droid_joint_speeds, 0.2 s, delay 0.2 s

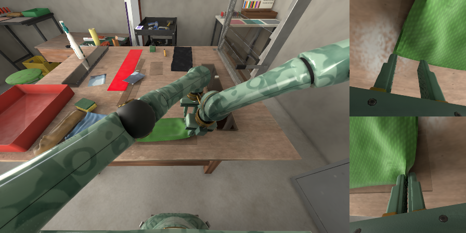R joints 120 23 -133 113 95 -43 99, 468 -73 43, 14 24 -96, 5 -97 -23, 4. L joints 84 -24 -61 23 85 -111 -98, 582 -73 40, -2 7 -100, -5 100 7, 32. Torso joints 248. Base. Head 0 50. Camera 182 0 498, 64 0 -77, 0 -100 0

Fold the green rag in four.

[0.00, 0.00, 0.00, 0.00, 0.00, 0.00, 0.00, 0.99, -0.14, 0.14, -0.03, 0.41, 0.00, -0.14, 0.18, 0.68, 0.000, 0.000, 0.000, 0.00, 0.00, 0.00]
